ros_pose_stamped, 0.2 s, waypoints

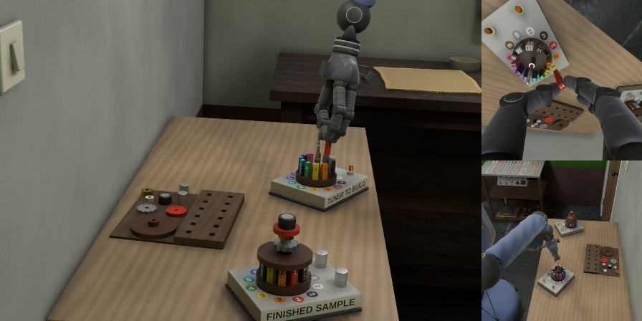R 632 -141 178, 17 26 -95, -37 91 19, 15, tips 0 -13 176, 15 11 179, -15 38 178. Base. Camera 789 1602 718, 2 -94 -33, -100 -3 4
pose: {position: {x: 0.6323, y: -0.1413, z: 0.1782}, orientation: {x: -0.176, y: 0.972, z: 0.115, w: 0.110}}
gripper: {position: 0.0153}
thumb: {thumb_x: 0.0000, thumb_y: -0.0131, thumb_z: 0.1762}
index: {index_x: 0.0152, index_y: 0.0108, index_z: 0.1786}
middle: {middle_x: -0.0152, middle_y: 0.0385, middle_z: 0.1781}
base: {forward: 0.0000, left: 0.0000, turn_left: 0.000}

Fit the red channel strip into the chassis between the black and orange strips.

pose: {position: {x: 0.6162, y: -0.1659, z: 0.1256}, orientation: {x: -0.135, y: 0.979, z: 0.110, w: 0.106}}
gripper: {position: 0.0007}
thumb: {thumb_x: 0.0000, thumb_y: -0.0093, thumb_z: 0.1747}
index: {index_x: 0.0152, index_y: 0.0049, index_z: 0.1764}
middle: {middle_x: -0.0152, middle_y: 0.0386, middle_z: 0.1778}
base: {forward: 0.0000, left: -0.0001, turn_left: -0.001}
